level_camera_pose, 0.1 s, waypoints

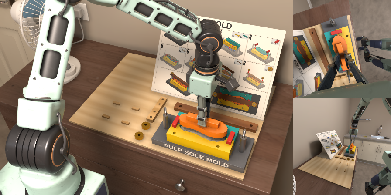R 113 762 747, 0 100 0, -45 0 -89, 17. Base. Camera 896, -5 67 74, 100 8 0
R528690437500600500455500411017 B500500500

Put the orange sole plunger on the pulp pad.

R528692437500600501455500411000 B501501500
